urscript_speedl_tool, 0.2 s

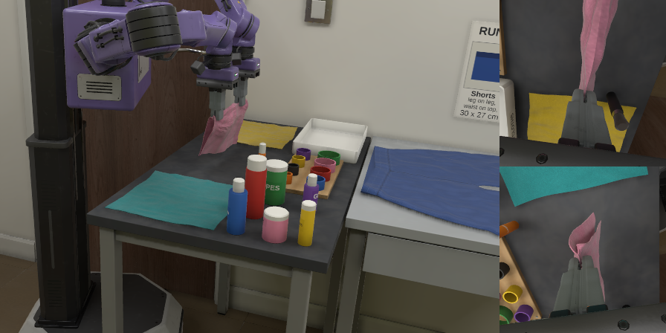R -59 366 1372, 3 100 0, -94 3 33, 3. L -3 366 1535, 2 100 -1, -95 3 32, 2. Base. Camera 517, 2 34 94, 100 -7 0

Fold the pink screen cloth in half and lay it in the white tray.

speedl(in_tool([-0.022, -0.020, -0.054, 0.06, 0.01, -0.02]), a=5) # right
rq_move(253) # right
speedl(in_tool([-0.024, -0.020, -0.052, 0.04, 0.00, 0.00]), a=5) # left
rq_move(253) # left
set_base([0.000, 0.000, 0.00])
